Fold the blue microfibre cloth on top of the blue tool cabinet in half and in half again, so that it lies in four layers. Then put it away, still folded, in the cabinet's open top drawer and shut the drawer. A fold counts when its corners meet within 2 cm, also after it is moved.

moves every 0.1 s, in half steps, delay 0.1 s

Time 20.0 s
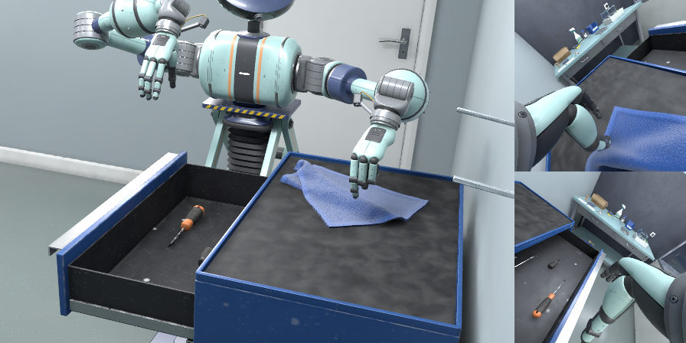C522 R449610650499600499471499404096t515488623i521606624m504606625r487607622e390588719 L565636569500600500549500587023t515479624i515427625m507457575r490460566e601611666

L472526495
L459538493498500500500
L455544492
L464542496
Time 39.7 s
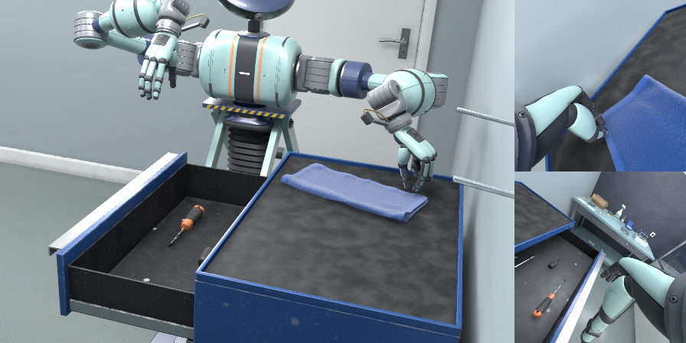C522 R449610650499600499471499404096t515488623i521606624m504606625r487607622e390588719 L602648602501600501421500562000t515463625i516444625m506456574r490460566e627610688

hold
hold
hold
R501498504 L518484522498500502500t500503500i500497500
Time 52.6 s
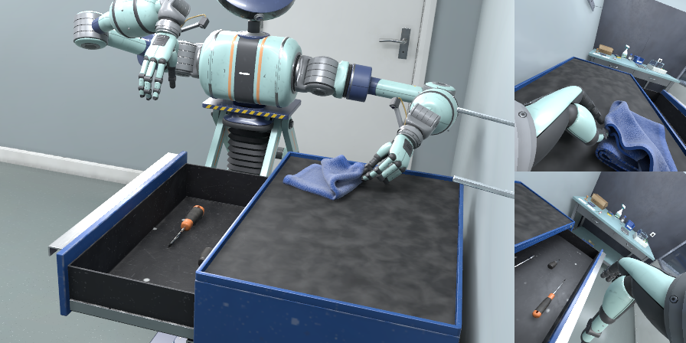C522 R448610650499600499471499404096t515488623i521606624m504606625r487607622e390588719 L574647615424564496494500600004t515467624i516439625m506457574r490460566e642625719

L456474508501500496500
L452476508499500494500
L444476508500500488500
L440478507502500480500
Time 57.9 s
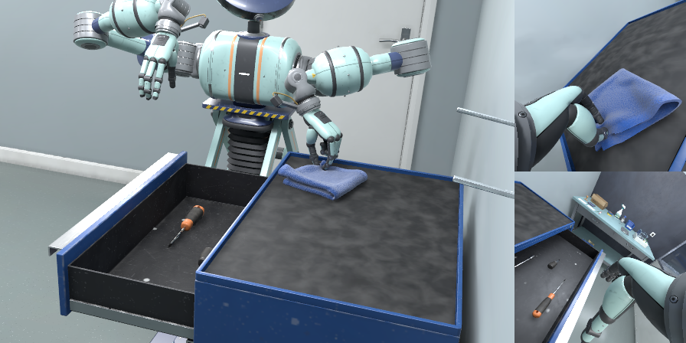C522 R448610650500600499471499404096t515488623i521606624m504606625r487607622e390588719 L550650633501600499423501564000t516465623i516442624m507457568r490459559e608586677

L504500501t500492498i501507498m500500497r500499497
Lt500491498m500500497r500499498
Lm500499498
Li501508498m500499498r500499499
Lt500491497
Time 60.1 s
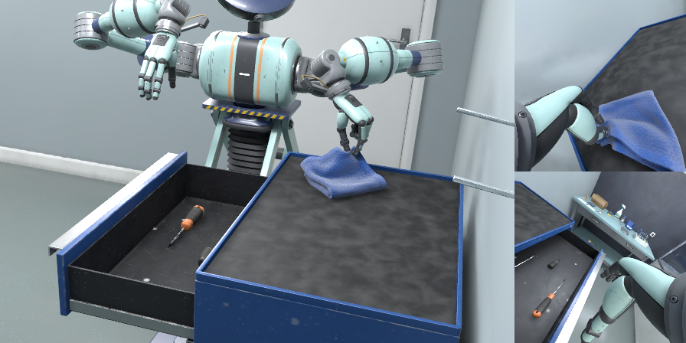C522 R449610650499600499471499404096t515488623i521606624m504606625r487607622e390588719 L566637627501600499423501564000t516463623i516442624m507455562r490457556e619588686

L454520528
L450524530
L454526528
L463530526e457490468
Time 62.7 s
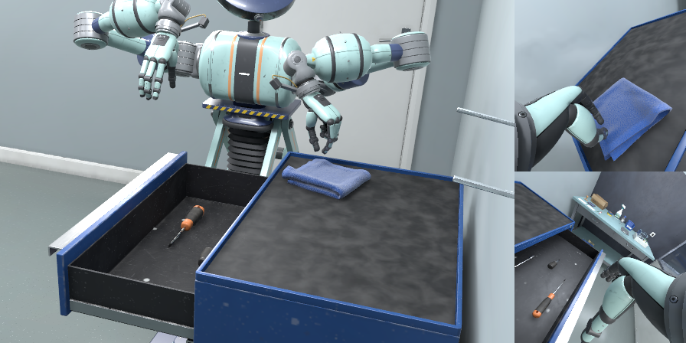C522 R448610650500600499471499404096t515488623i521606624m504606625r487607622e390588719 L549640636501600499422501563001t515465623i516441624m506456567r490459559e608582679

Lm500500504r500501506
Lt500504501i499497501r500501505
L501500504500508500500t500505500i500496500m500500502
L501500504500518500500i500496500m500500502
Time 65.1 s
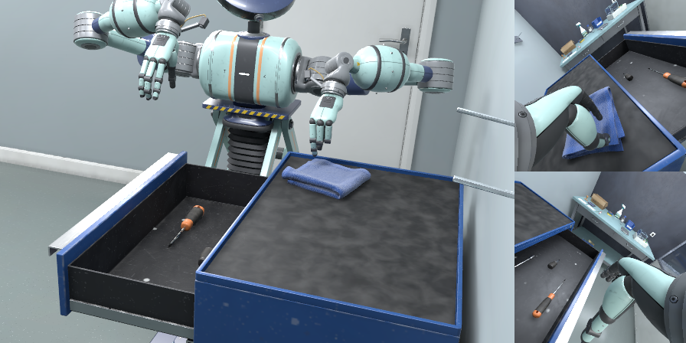C522 R448610650500600499471499404096t515488623i521606624m504606625r487607622e390588719 L547641640500600500536500593017t515475624i515430626m507457574r490460566e632603698

L497504508502536498500
L496504509502538498500
L498504510502538498500
L498506510502536498500
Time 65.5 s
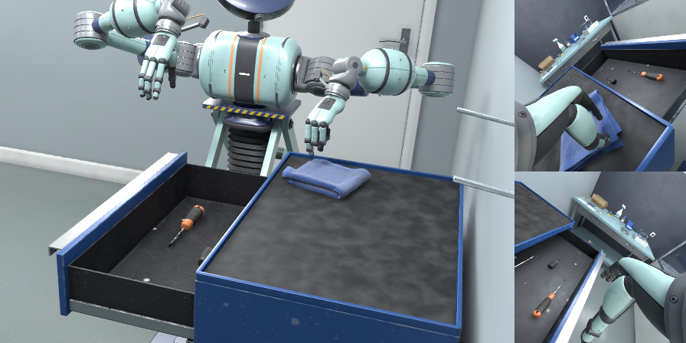C522 R448610650500600499471499404096t515488623i521606624m504606625r487607622e390588719 L546642641501600501560499580017t515475624i515430626m507457574r490460566e634606699

L498508510502536498500
L499508508502536498500
L497508508503536496500
L497506508503536496500
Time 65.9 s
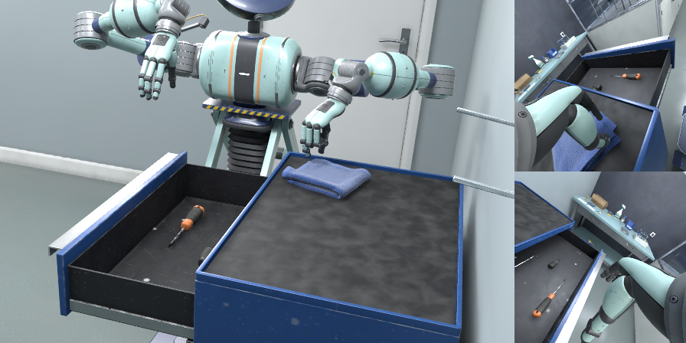C522 R449610650499600499471499404096t515488623i521606624m504606625r487607622e390588719 L546644642503600502581496559017t515475624i515430626m507457574r490460566e634607699

L499506508502530498500
L501504506502522500500
L501502506500512500500
hold
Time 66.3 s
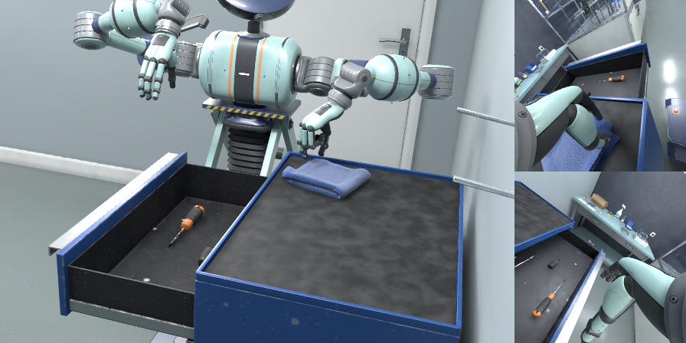C522 R448610650500600499471499404096t515488623i521606624m504606625r487607622e390588719 L545645643505600503590495543017t515475624i515430626m507457574r490460566e633607698

hold
hold
L503510496e487482483
L504520491500500498500e482484476
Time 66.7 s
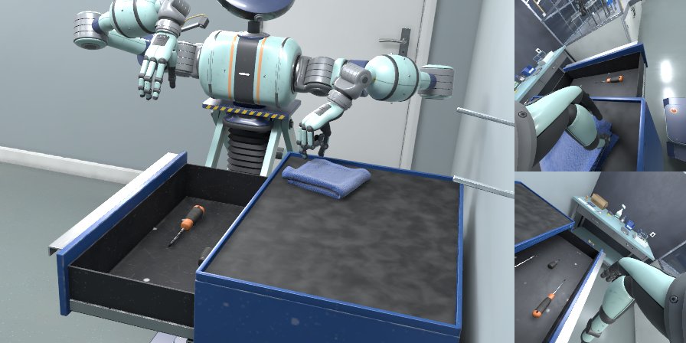C522 R448610650500600499471499404096t515488623i521606624m504606625r487607622e390588719 L545646643505600502591495541017t515475624i515430626m507457574r490460566e633607698

L503526492
L502526498
L502516502
hold
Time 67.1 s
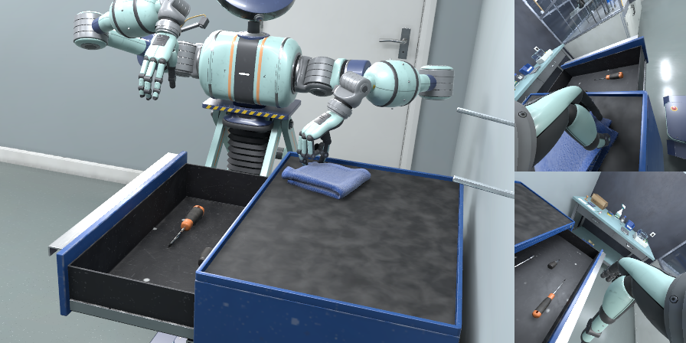C522 R448610650500600499471499404096t515488623i521606624m504606625r487607622e390588719 L546651641506600503591494541017t515475624i515430626m507457574r490460566e633607697

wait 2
Li500503500
L503502505t500499500i500502499
L507500507t500496500i500506499
L509500508t501490498i501510497m500500497r500499498
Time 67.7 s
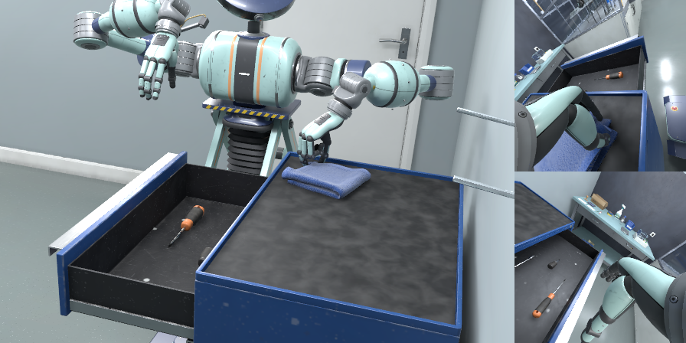C522 R448610650500600499471499404096t515488623i521606624m504606625r487607622e390588719 L546651642506600502591494541015t515475624i515432625m507456574r490460566e633607697

L509502506t501488497i502512497r500500497
L507502505i501510497m500500497r500500497
L505500505m500500497r500500497
L503498505t501494499i501505499m500500497r500500497
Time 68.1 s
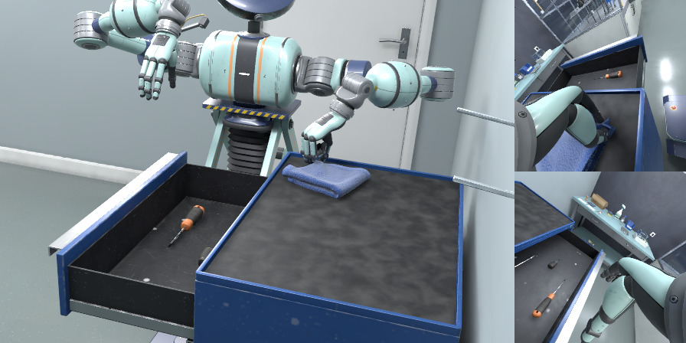C522 R449610650499600499471499404096t515488623i521606624m504606625r487607622e390588719 L547651642506600502591494541002t515466622i516442623m507457571r490460563e634608698

Li501505499m500500497
Lt501494499i501506499m500500497r500499497
Lt501493498i501507498m500500497
L501500504m500500497r500499497
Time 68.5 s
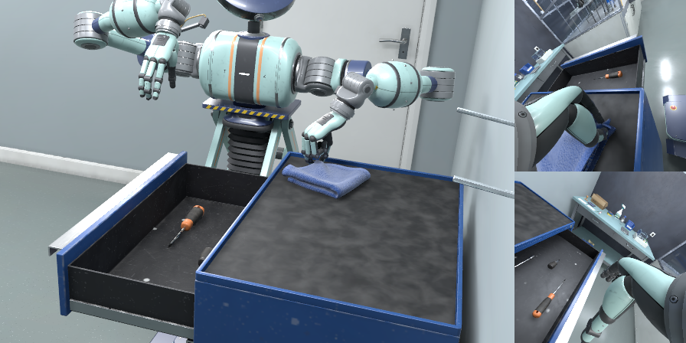C522 R448610650500600499471499404096t515488623i521606624m504606625r487607622e390588719 L548651642506600502591494541001t515465623i517442624m507456567r490459559e634608699

L503500505i501507498m500500497r500499498
L505500505t501493498m500499498r500499498
Lr500499499
L501502504t501492498i501507498m500499499r500499499
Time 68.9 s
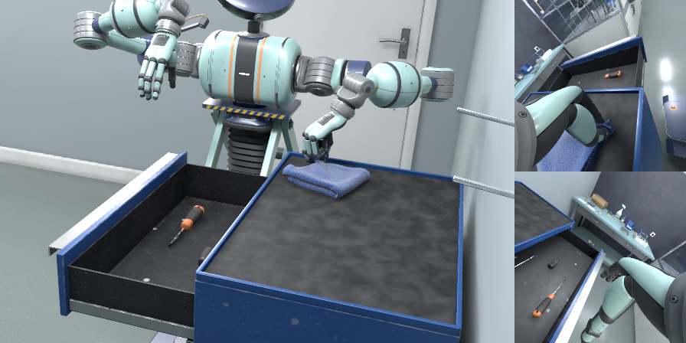C522 R448610650500600499471499404096t515488623i521606624m504606625r487607622e390588719 L548651643506600502591494541001t515465623i517443624m507456563r490458556e634609699

L502502502
Li501508498
hold
Lt501492498
L502500502t501491498i501509497
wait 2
Lt501491497
Li501510497
hold
L502500502
L502488500t501490497
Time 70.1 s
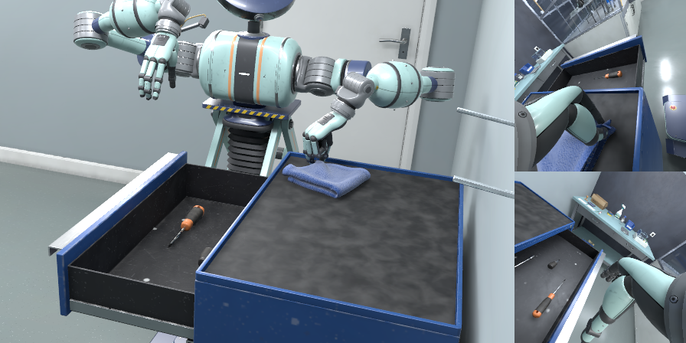C522 R448610650500600499471499404096t515488623i521606624m504606625r487607622e390588719 L548651643506600502591494541000t515464623i516443625m507455563r490457556e634609699

L504470499
L509458494500500502500
L516454489i502510496
L526458480
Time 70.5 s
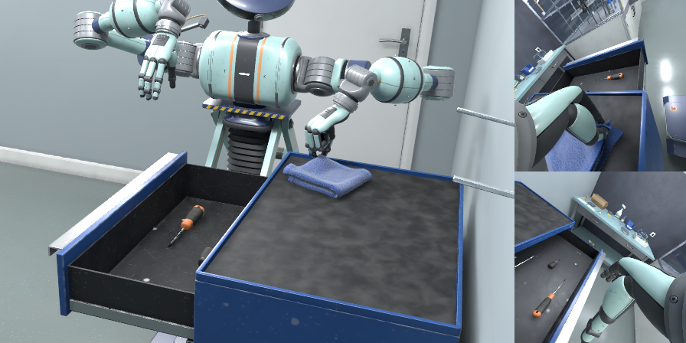C522 R448610650500600499471499404096t515488623i521606624m504606625r487607622e390588719 L549645641505600502591494541000t515464623i516444625m507455563r490457556e634608699

L536464472500502500500
L538472470
L535478474
L526484482
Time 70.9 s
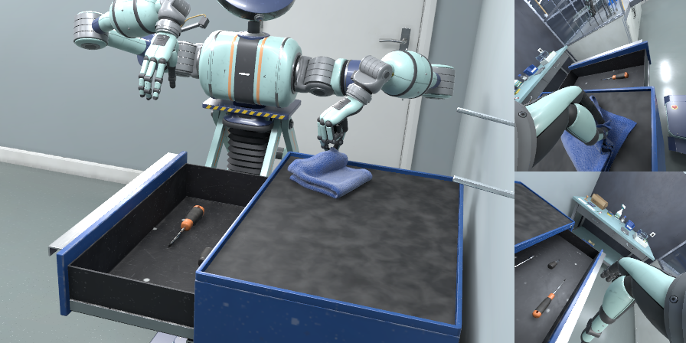C522 R449610650499600499471499404096t515488623i521606624m504606625r487607622e390588719 L557639635505600502591494540000t515464623i517444624m507455563r490457556e634607699

hold
hold
hold
L491508517500504500500
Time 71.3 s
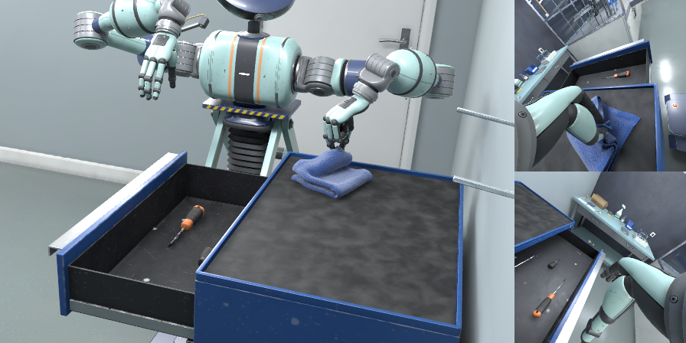C522 R448610650500600499471499404096t515488623i521606624m504606625r487607622e390588719 L559637633505600503591494540000t515464623i517444624m507455563r490457556e634607699

L482518533500508502500
L478524541499510504500
L479526539497510504500
L482528533500508502500
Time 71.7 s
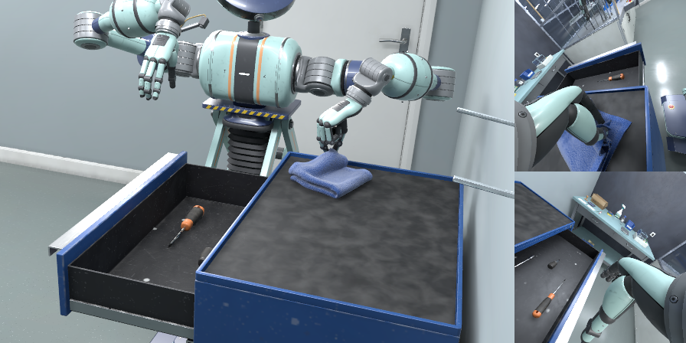C522 R448610650500600499471499404096t515488623i521606624m504606625r487607622e390588719 L555641639504600502593496535000t516464623i517444624m507455563r490457556e635609700

L485528530
L488528524500500500500
L490526521
L494516513t500495498i500504498m500500502r500501502
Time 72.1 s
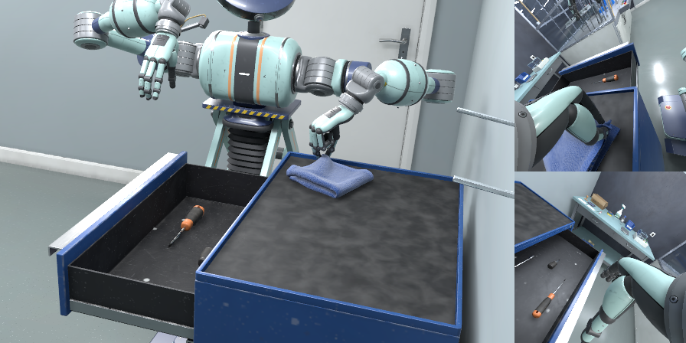C522 R448610650500600499471499404096t515488623i521606624m504606625r487607622e390588719 L552648644504600501594496533000t516464623i517444624m507455563r490457556e636611702

Lt500506500i499493500m500501507r500501505
Lt500513501i499486501m499500507r500504507
Lt500514501i499486501m499501509r500502507
Lr500501506
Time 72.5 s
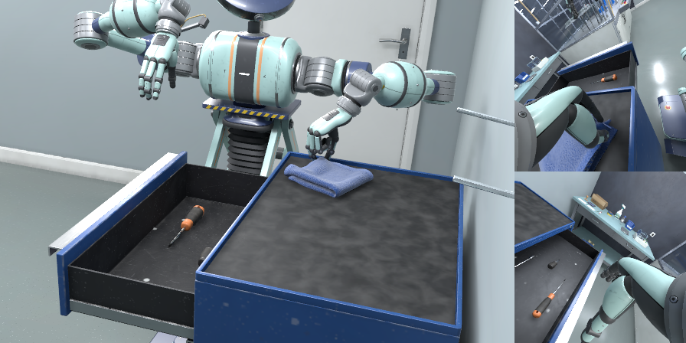C522 R448610650500600499471499404096t515488623i521606624m504606625r487607622e390588719 L551649645504600501594496533012t516472624i516434625m506456569r490460562e636612702

Lt499504500
Li500499500
Li500501500
Lt500499500i500501500
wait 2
L501498504
hold
L502496502
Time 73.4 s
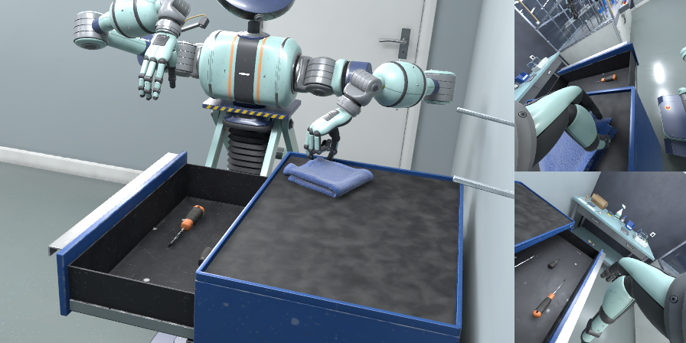C522 R448610650500600499471499404096t515488623i521606624m504606625r487607622e390588719 L551649645504600501594496533020t515478624i515429625m506457574r490460566e636612702

L503482496
L504468491
L504464489
L504466489e482470474
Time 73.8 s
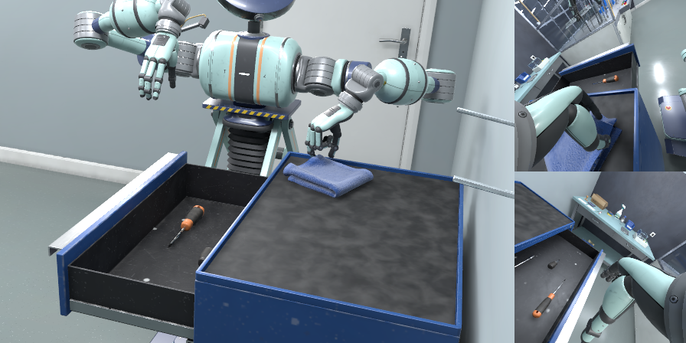C522 R448610650500600499471499404096t515488623i521606624m504606625r487607622e390588719 L552644643503600501594496533020t515477624i515429625m506457574r490460566e635610701

L503478494
hold
hold
hold
hold
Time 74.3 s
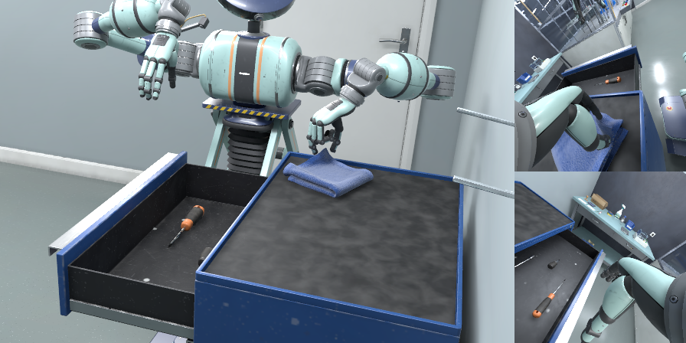C522 R449610650499600499471499404096t515488623i521606624m504606625r487607622e390588719 L552642642504600501594496533020t515477624i515429625m506457574r490460566e635608700

hold
L497492495500492502500t500503500i500498500
L490484486499484504500t500505500i500495500
L482478474497478504500
L476476465497472504500
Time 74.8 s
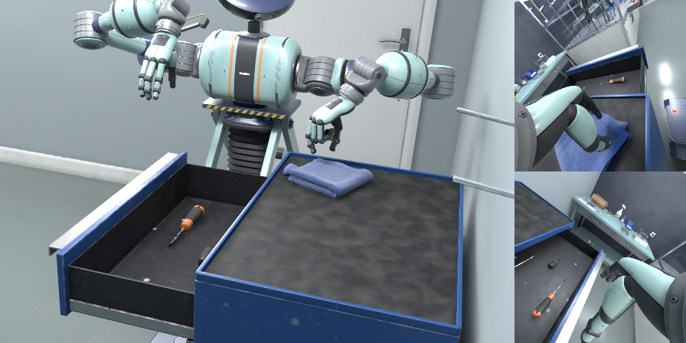C522 R449610650499600499471499404096t515488623i521606624m504606625r487607622e390588719 L550640639502600501592498540025t515481624i515426625m506457574r490460566e634607700

L471478458497468504500
L468484454498468502500
L462492451498470500500e451454446
L459496448498470500500e445452445
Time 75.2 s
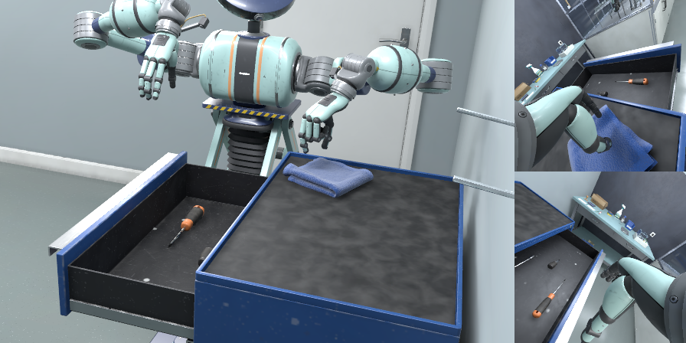C522 R449610650499600499471499404096t515488623i521606624m504606625r487607622e390588719 L544636629500600500580500560027t515482624i515424625m506457574r490460566e630602694

L465498455498476502500e448460452
L475498469500482502500e456474460
L488496486
L498498498
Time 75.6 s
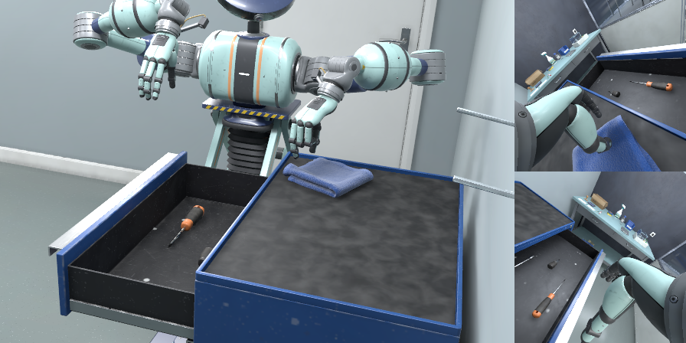C522 R448610650500600499471499404096t515488623i521606624m504606625r487607622e390588719 L537636620500600501569500572027t515482624i515424625m506457574r490460566e622595687

L502500502498500500500
hold
hold
L493514507
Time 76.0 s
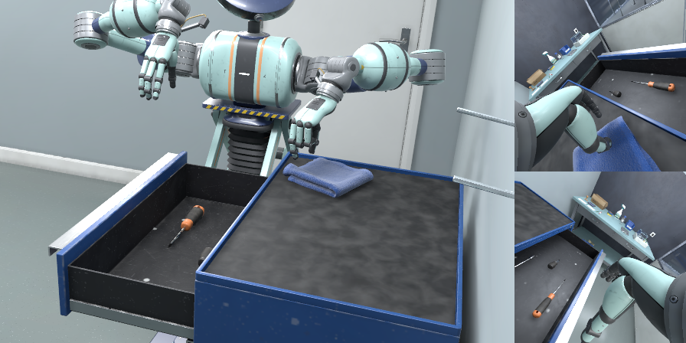C522 R449610650499600499471499404096t515488623i521606624m504606625r487607622e390588719 L537636620500600500569500572027t515482624i515424625m506457574r490460566e622594686

L484532509
L484542507
L489542506
L495540505500500502500
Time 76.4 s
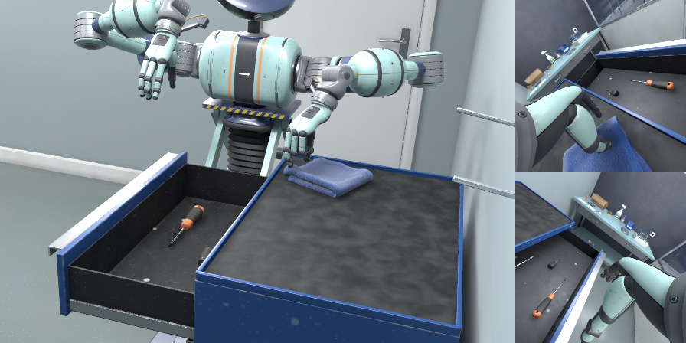C522 R448610650500600499471499404096t515488623i521606624m504606625r487607622e390588719 L534644621500600500569500572027t515482624i515424625m506457574r490460566e621596684

L499532504
L501518504
hold
hold
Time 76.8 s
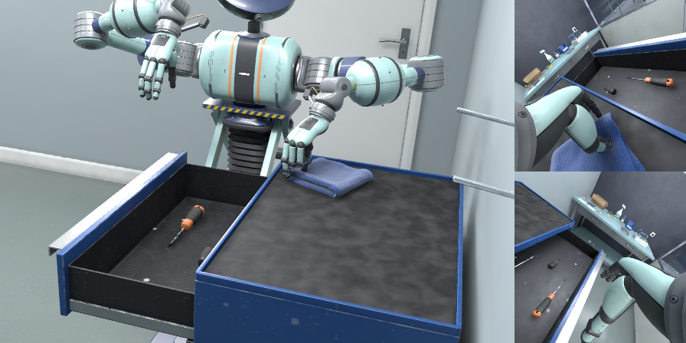C522 R448610650499600499471499404096t515488623i521606624m504606625r487607622e390588719 L534649621499600500569501572027t515482624i515424625m506457574r490460566e621598684

hold
Lt500497500i499503500
Li500503500
Lt501492499i501508499m500500498r500500498
Lt500498500i500502500m500500501r500499500
Lt500497500i500504500m500500501
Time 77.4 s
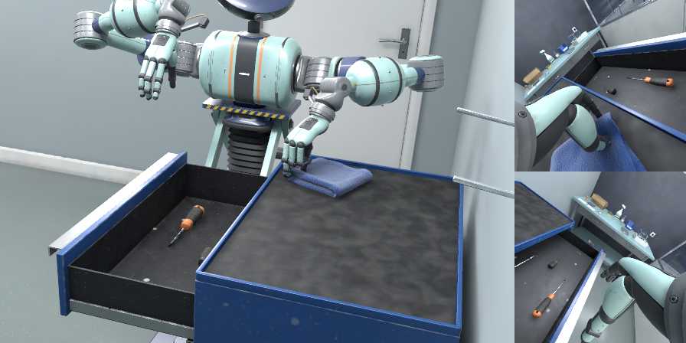C522 R448610650499600499471499404096t515488623i521606624m504606625r487607622e390588719 L534649621499600500569501572020t515478624i516429625m506457573r490460565e621598684

Lt500492499i500508499m500500498r500500498
Lt501487498i501514497r500500497
Lt501487498i501513497m500500497
Lt501490498i501510498m500500497r500500497
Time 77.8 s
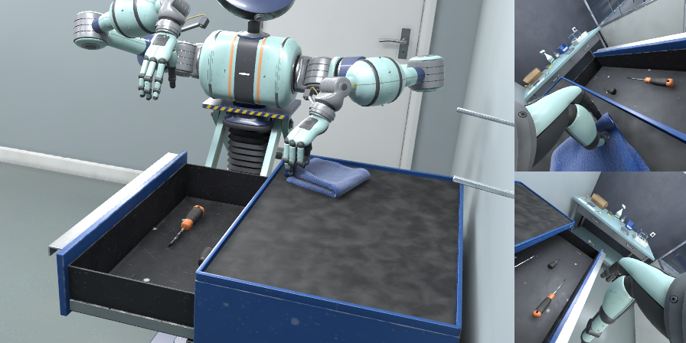C522 R448610650499600499471499404096t515488623i521606624m504606625r487607622e390588719 L534649621499600500569501572007t515469623i516438624m506457571r490459563e621598684

Lt501493499i501506499m500500497r500500497
Lt500493499i500505499m500500497
Lt500493498i500506498m500500497r500499497
Lt500493498m500500497
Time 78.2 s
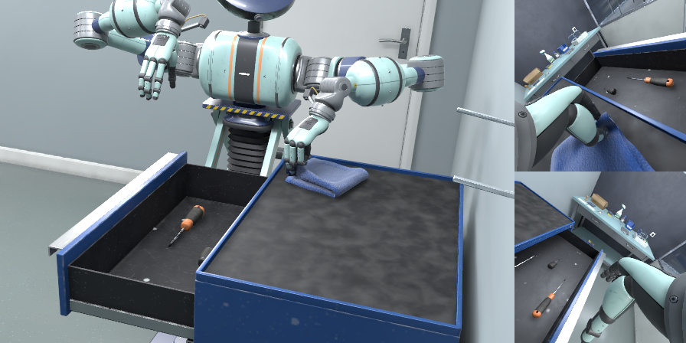C522 R448610650500600499471499404096t515488623i521606624m504606625r487607622e390588719 L534649621499600500569501572000t516463622i516443623m506457568r490459560e621598684

Lt501493498i501507498m500500497r500499497
hold
Lt501493498i501507498m500499498r500499498
Lt500492498i501508498
Lm500499499r500499499
Lt501491497m500499499
